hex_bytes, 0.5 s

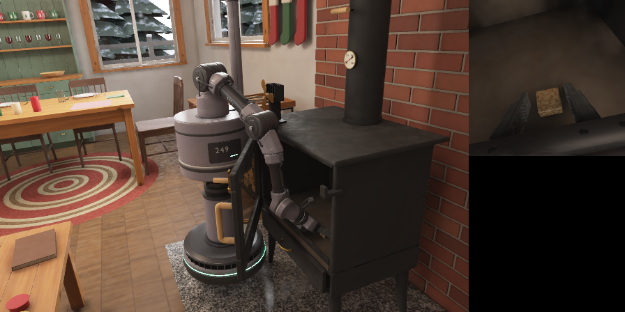R 328 800 1186, 72 64 26, 34 0 -94, 55. Camera 1249, -2 35 94, 100 7 0

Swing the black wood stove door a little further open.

92A99B38E85D68282C7FD
